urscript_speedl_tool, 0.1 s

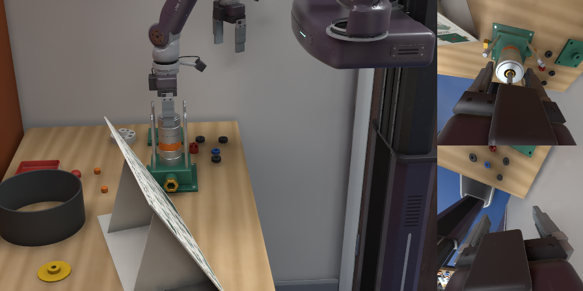R 26 560 1842, 0 100 0, -59 0 81, 94. L -135 666 1550, 1 100 0, -6 0 100, 70. Base. Camera 855, 0 44 90, 100 1 0

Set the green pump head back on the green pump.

speedl(in_tool([0.131, 0.066, 0.174, 0.03, 0.02, 0.44]), a=5) # right
rq_move(110) # right
speedl(in_tool([-0.017, -0.026, -0.141, -0.03, 0.02, 0.13]), a=5) # left
rq_move(65) # left
set_base([0.000, 0.000, 0.00])
